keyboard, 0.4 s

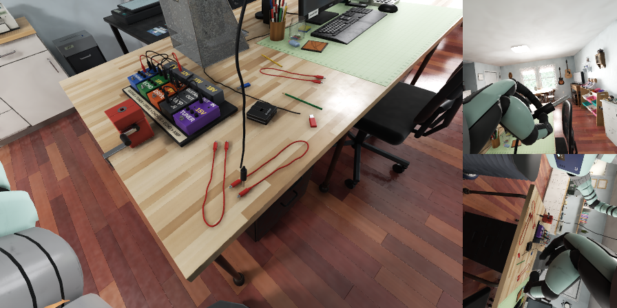R 478 213 44, 13 64 75, -99 0 17, 14, tips 14 21 90, 14 58 92, 5 37 62. L 84 -118 259, 82 57 4, -32 51 -80, 3, tips 15 -28 90, 16 -48 91, 6 -38 53. Base. Head 28 38. Camera 485, -8 76 64, 99 11 0

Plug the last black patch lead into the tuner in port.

R> x1 L> a1 x3 B -39 14 0.0
